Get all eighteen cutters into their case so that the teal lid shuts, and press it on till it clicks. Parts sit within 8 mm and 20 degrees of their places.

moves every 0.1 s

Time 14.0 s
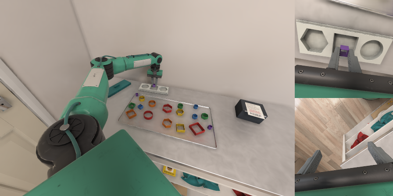C541 R644575210499600500434499575110e621544123 L515626437500600500404500526019e444562378 E548541

L498502498
L499503499
L500504499
L500504499
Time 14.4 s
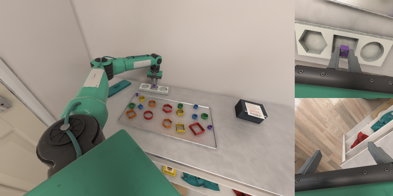C541 R644575210499600500434499575110e621544123 L515628437500600499404501526019e443562378 E548541

L499504499
L499504499
L500504499
L500505499
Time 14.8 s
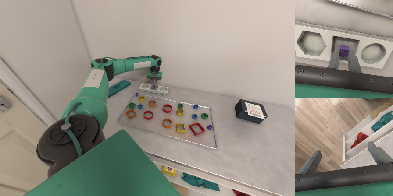C541 R644575210499600500434499575110e621544123 L515630437500600499404501526019e444563378 E548541

L499505499
L499504500
L499503500
L500502499
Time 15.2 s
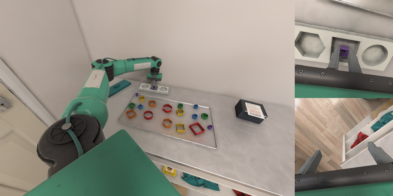C541 R644575210499600500434499575110e621544123 L515633437500600499404501526019e444564378 E548541

hold
hold
hold
L499499499501500500510
L499499499501500500505
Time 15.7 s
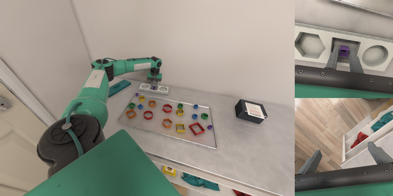C541 R644575210499600500434499575110e621544123 L515633437500600500404500526027e444564378 E548541

L499499499500500500500
hold
L500495500
L500487500
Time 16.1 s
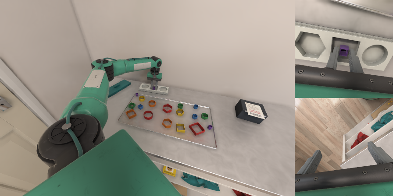C541 R644575210499600500434499575110e621544123 L515632437500600500404500526024e444564377 E548541

L497481493500501500500
L490480481500504500500
L484484468500507500516
L479490459500509500500e462494490
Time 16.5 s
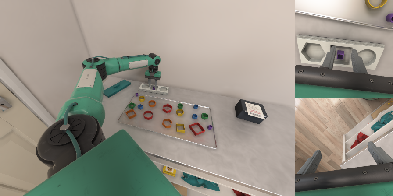C541 R644575210499600500434499575110e621544123 L510624427500600500406500534041e435562376 E548541

L477496453500511500500e460495487
L477499451499512500500
L477499450499512500500
L476500450499511500500
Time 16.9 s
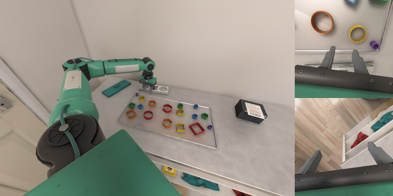C541 R644575210499600500434499575110e621544123 L500624406500600501413500549040e417561369 E548541

L477500452499511500500
L478501454499512500500
L481503460499512500500
L485505468499511500500
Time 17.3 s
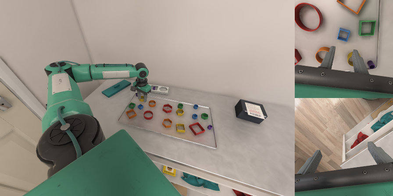C541 R644575210499600500434499575110e621544124 L492625388500600501423500564040e404561361 E548541

L489507478499510500500
L494508488499507500500
L497507495499504500500
L499503498
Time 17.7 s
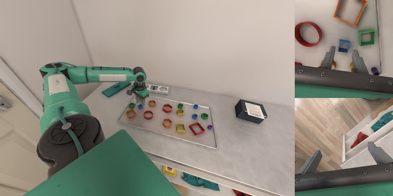C541 R644575210499600500434499575110e621544123 L489628383500600500429501571040e400561358 E548541

hold
hold
L499502499501499500500
L499506498
L499509498500499500500
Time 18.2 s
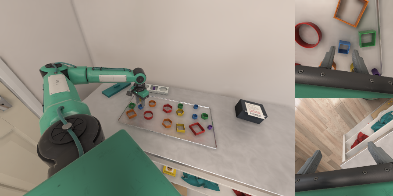C541 R644575210499600500434499575110e621544124 L489629383500600500429500570040e400561358 E548541

L499510499
L499508499
L500504499
L500501499
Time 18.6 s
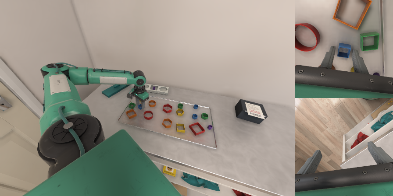C541 R644575210499600500434499575110e621544123 L489633383500600500428500570040e400561359 E548541

hold
L499500500500500500483
hold
hold
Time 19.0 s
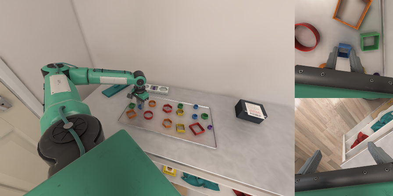C541 R644575210499600500434499575110e621544124 L489633383500600500428500570027e401561359 E548541

hold
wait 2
L499488499
L500477501
L505475510500497500500
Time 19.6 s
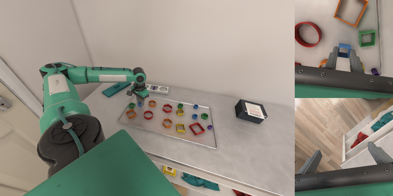C541 R644575210499600500434499575110e621544124 L490627384500600500428500569027e400561358 E548541

L510480521500494500500
L517487535500492500500
L521493545500490500500e531498521
L523497548501489500500e535497522
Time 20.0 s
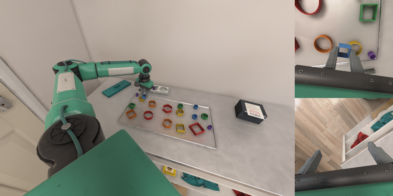C541 R644576210499600500434499575110e621544123 L498623400500600499419501559027e409562364 E548541

L523499549501489500500e537499521
L522499549501489500500e538501519
L522499548501489500500e541500518
L522500546501489500500e542500516
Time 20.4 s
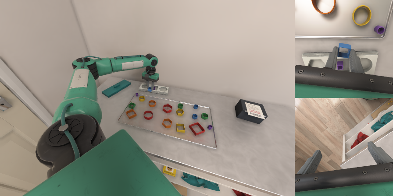C541 R644575210499600500434499575110e621544123 L508622421500600499410501545027e426560373 E548541

L520501543502489500500e542500514
L516503536502489500500
L512505527501489500500
L507507516501491500500
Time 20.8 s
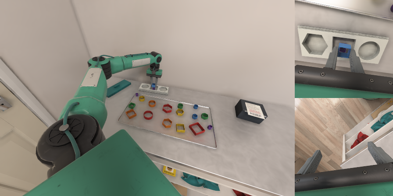C541 R644575210499600500434499575110e621544123 L515624436500600499404500529027e441561377 E548541

L503506507501495500500
L500503501
L499501499
hold
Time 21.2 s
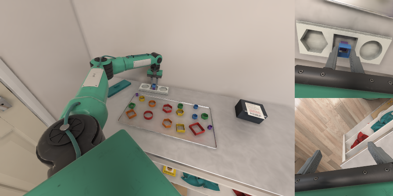C541 R644575210499600500434499575110e621544123 L515626437500600500404500527027e443562378 E548541

hold
hold
L500501500500499500500
L500503500
L500504500
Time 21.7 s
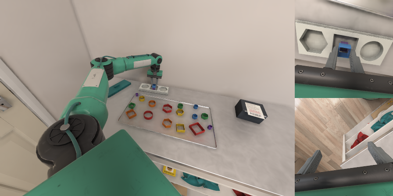C541 R644575210499600500434499575110e621544123 L515627437500600500403500526027e444562378 E548541

L499504500
L499504499
L499504499
L500504499
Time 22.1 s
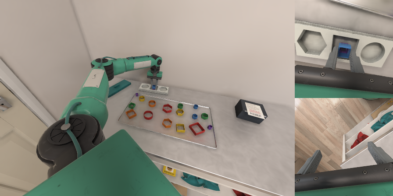C541 R644575210499600500434499575110e621544123 L515629437500600500403500526027e444563378 E548541

L500504499
L499504499
L499504500
L499504500
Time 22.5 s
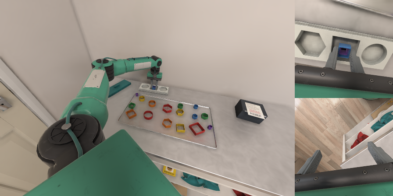C541 R644575210499600500434499575110e621544123 L515632437500600500403500526027e444564378 E548541

L500503499
hold
hold
L499499499
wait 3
L498499500500500500510
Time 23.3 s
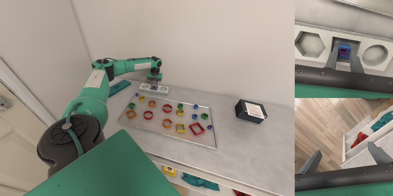C541 R644575210499600500434499575110e621544123 L515633437500600500403500526027e444564378 E548541

L498499500500500500505
hold
hold
L500497499
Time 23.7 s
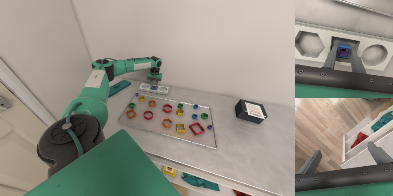C541 R644575210499600500434499575110e621544123 L515633437500600500403500526032e444564378 E548541

L500490499
L498483497
L492481489500501500500
L484484480500502500516
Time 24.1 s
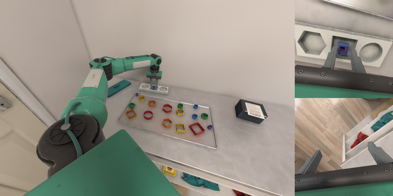C541 R644575210499600500434499575110e621544123 L514627435500600500404500526032e441562377 E548541

L475489471500503500500
L470494463500503500500e457495487
L468497460500503500500e455495484
L468499459499504500500
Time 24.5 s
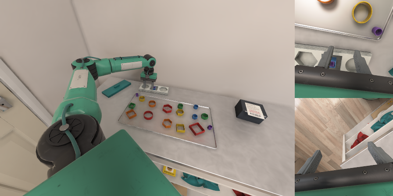C541 R644575210499600500434499575110e621544123 L502624421500600501405500531048e422561371 E548541

L469500459499504500500
L469499459499504500500
L468499460499503500500
L468500460499503500500
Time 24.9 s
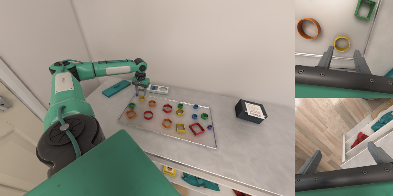C541 R644575210499600500434499575110e621544123 L488624403500600501407500536048e405561362 E548541

L470501462499504500500
L474502466499504500500
L479504473499504500500
L484506479500503500500
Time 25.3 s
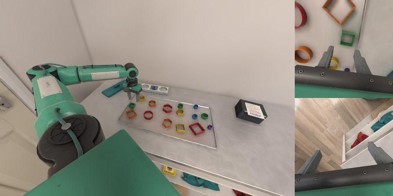C541 R644575210499600500434499575110e622544124 L477625389500600500409500542048e392560351 E548541

L490507488500502500500
L496507495499502500500
hold
L499501499
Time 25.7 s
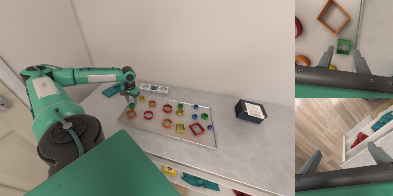C541 R644575210499600500434499575110e621544124 L474628386500600500410500544048e390560349 E548541

hold
hold
L500502499
L500506500500499500500
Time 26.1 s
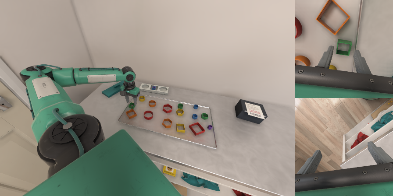C541 R644575210499600500434499575110e622544124 L474629386500600500410500544048e390560349 E548541

L500508500
L499508500
L499506499
L499504499
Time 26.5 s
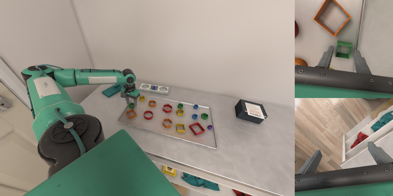C541 R644575210499600500434499575110e621544124 L474632386500600499410500543048e390560349 E548541

hold
L500500500
L500499499501500500484
hold
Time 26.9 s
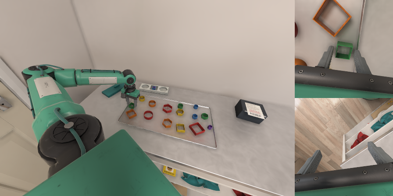C541 R644575210499600500434499575110e621544124 L474633386500600500410500543047e390560350 E548541

hold
hold
hold
L499500500500500500496
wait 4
L500488499
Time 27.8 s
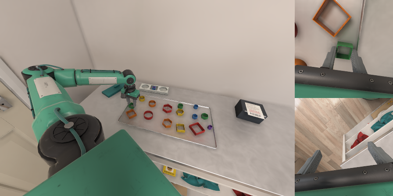C541 R644575210499600500434499575110e621544124 L474632386500600500410500543035e390560350 E548541

L501477500
L505476506500499500500
L511481515500498500500
L521487527500497500500
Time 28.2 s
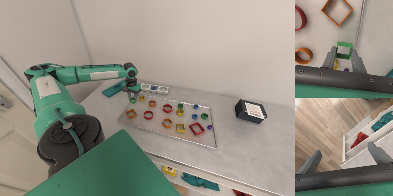C541 R644575210499600500434499575110e622544124 L478623391500600500409500541035e392560351 E548541

L529492536500497500500
L531497539500497500500
Re500498501 L531499539501497500500e538500527
L531499539501496500500e540499525
